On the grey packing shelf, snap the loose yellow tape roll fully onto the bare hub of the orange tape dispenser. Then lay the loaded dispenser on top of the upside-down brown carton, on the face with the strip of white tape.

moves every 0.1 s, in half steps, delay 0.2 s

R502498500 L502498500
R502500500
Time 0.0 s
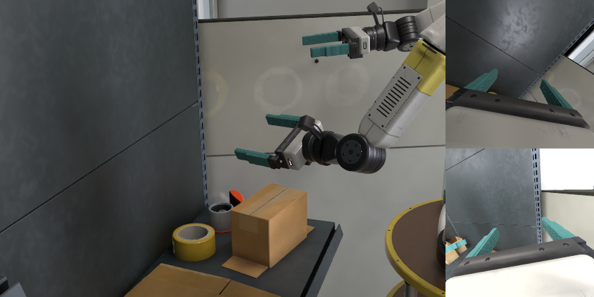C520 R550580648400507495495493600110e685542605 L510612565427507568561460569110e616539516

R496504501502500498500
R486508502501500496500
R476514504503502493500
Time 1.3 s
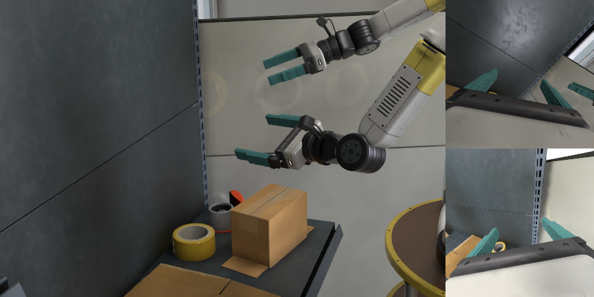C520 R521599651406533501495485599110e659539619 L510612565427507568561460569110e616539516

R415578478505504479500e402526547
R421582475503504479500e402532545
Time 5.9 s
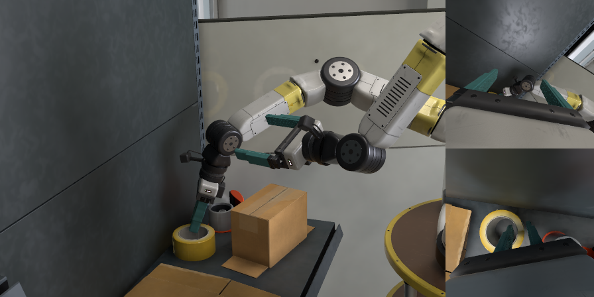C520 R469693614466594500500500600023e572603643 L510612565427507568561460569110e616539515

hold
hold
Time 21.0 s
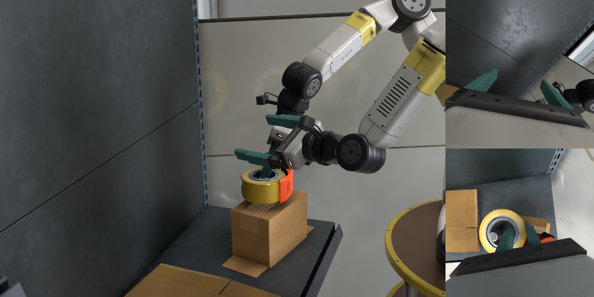C520 R519656611467594510527499596029e613557643 L510612565427507568561460569110e616539516

hold
hold
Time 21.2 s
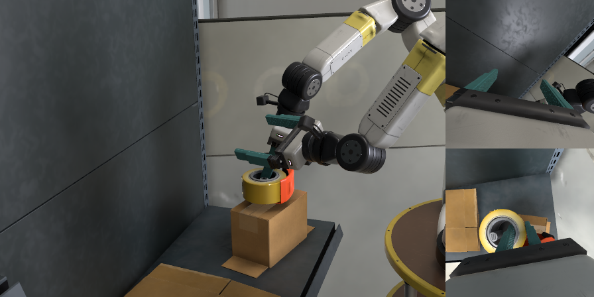C520 R519656611467594510528499596029e613556642 L510612565427507568561460569110e616539516

hold
hold
hold
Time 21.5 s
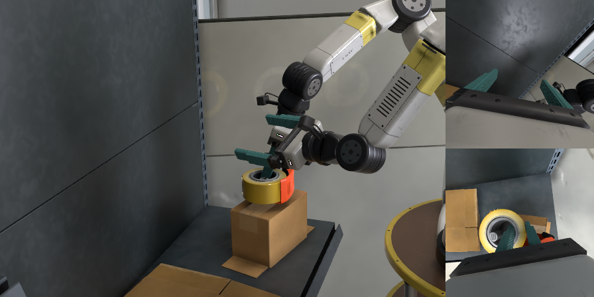C520 R519656611467594510527500596029e613556643 L510612565427507568561460569110e616539516

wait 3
R504506499
R504518499
R502522498
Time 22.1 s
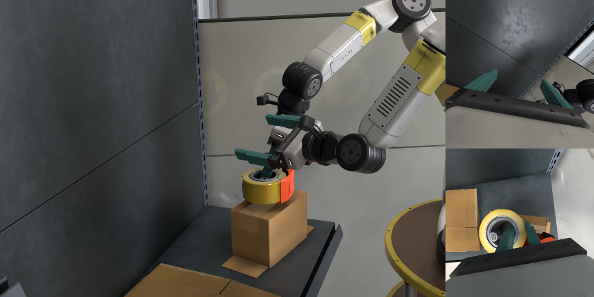C520 R519656611467594510527500596029e613556643 L510612565427507568561460569110e616539515

R502518498500500500514
R504510499500500500513
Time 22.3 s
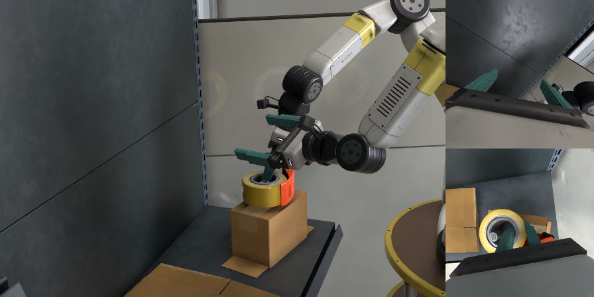C520 R519659611467594510527500596029e612557643 L510612565427507568561460569110e616539515

hold
hold
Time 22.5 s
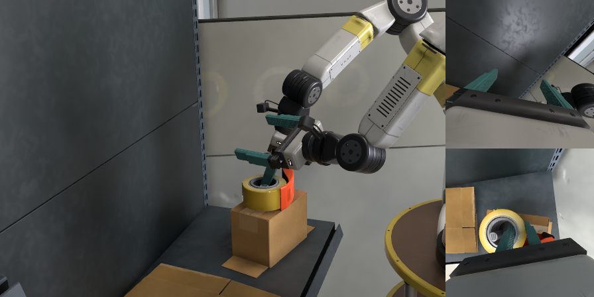C520 R519661611467594510527499596029e611558643 L510612565427507568561460569110e616539515

hold
hold
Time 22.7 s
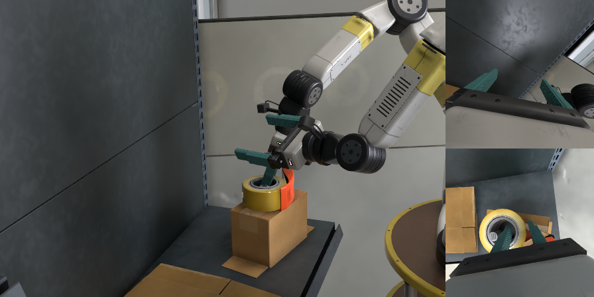C520 R519661611467594510527500596042e611558643 L510612565427507568561460569110e616539515

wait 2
R502476502
R502452502
R508432501501500504500
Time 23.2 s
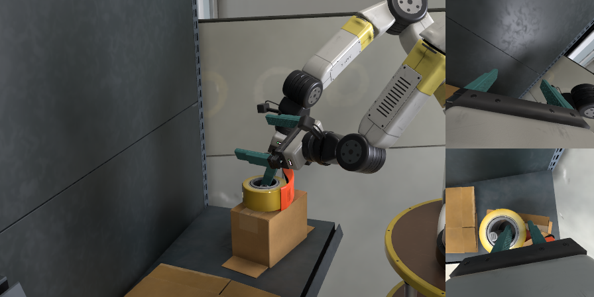C520 R520660611467594510527500596042e612557643 L510612565427507568561460569110e616539515

R516420499501500506540
R526418500503500508540
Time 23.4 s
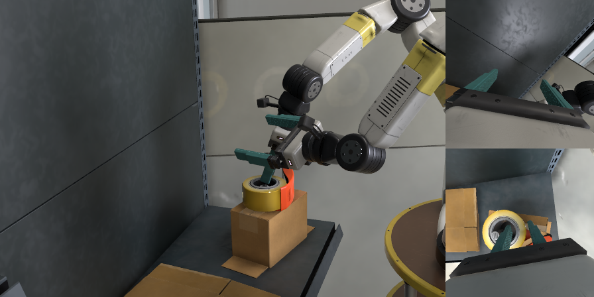C520 R520656611467594510527500596042e613556642 L510612565427507568561460569110e616539516

R528424499504500510540
R524440500501500508540
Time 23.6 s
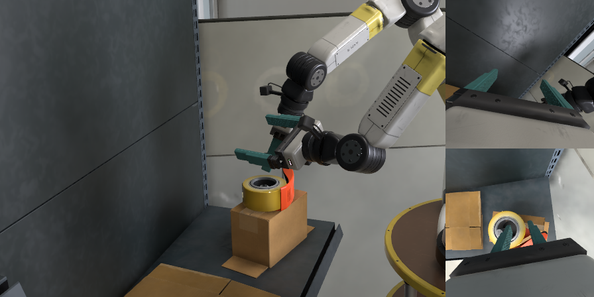C520 R521647611465593510527500596042e619552641 L510612565427507568561460569110e616539516

R518460499501500506540
R510480500500500502540
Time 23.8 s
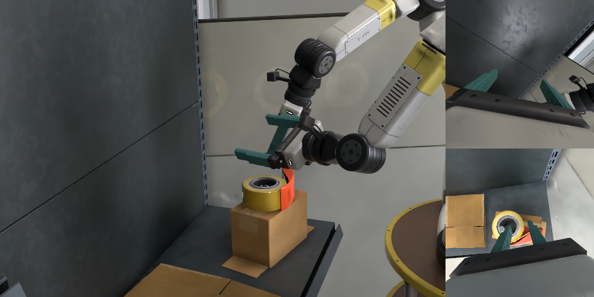C520 R524638611461591511527500596042e627548637 L510612565427507568561460569110e616539516

R506492499500500500528
hold
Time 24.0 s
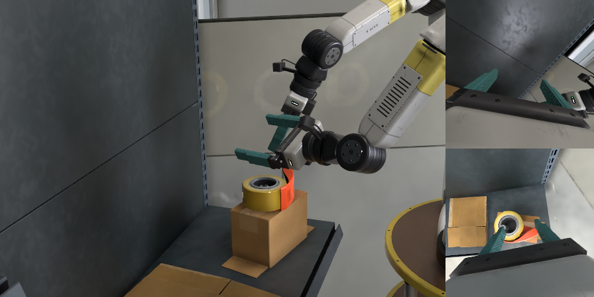C520 R526634611459590512527500596082e632546635 L510612565427507568561460569110e616539516

hold
hold
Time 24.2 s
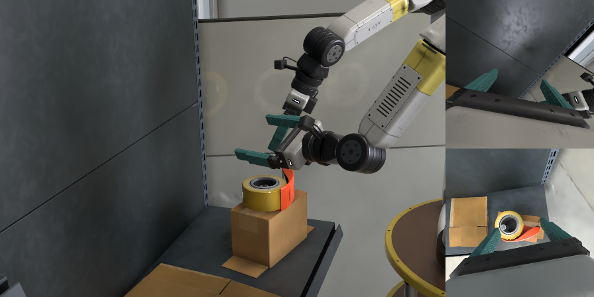C520 R526633610459590512527500596110e632546634 L510612565427507568561460569110e616539516

hold
hold
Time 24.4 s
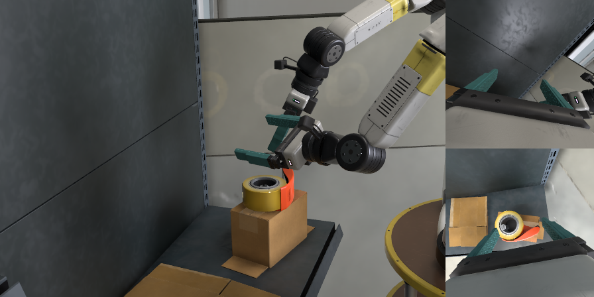C520 R526633610459590512527500596110e632545634 L510612565427507568561460569110e616539516

hold
hold
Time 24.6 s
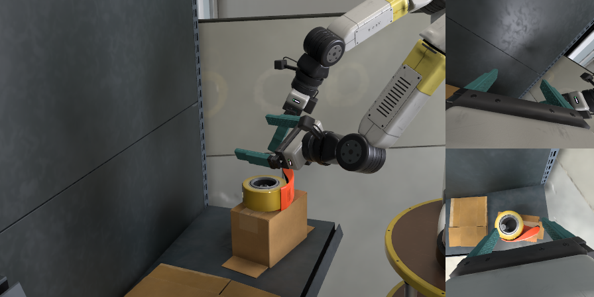C520 R526633610459590512527500596110e632545634 L510612565427507568561460569110e616539515

hold
hold
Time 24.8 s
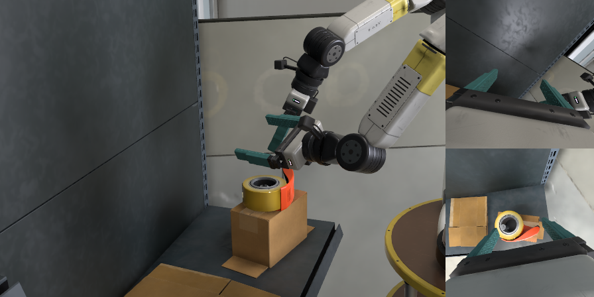C520 R526633610459590512527500596110e632545634 L510612565427507568561460569110e616539515

hold
hold
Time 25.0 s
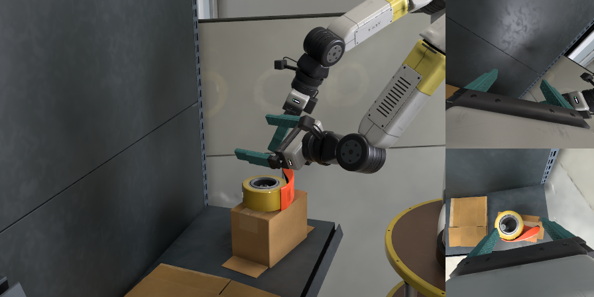C520 R526633610459590512527500596110e632545634 L510612565427507568561460569110e616539515

done
